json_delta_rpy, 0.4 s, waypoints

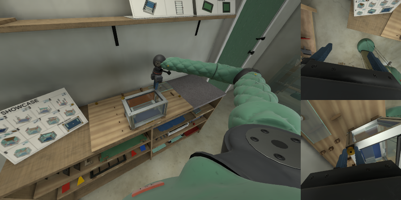R 703 -374 1053, 2 9 -100, -98 20 0, 22. L 495 602 1434, 0 0 -100, 0 -100 0, 110. Base. Head -27 43. Camera 132 -36 1536, 65 -33 -69, -45 -89 0

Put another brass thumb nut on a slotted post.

{"right": {"position": {"x": -1.4, "y": 0.0, "z": -2.0}, "rotation": {"roll": -1.4, "pitch": -1.5, "yaw": 14.2}, "grip": 0.31}, "left": {"position": {"x": 0.6, "y": -0.5, "z": 0.0}, "rotation": {"roll": 0.0, "pitch": 0.1, "yaw": 0.0}}, "base": {"forward": -0.1, "left": 0.0, "turn_left": 0.0}, "head": {"pan": 0.1, "tilt": 0.0}}
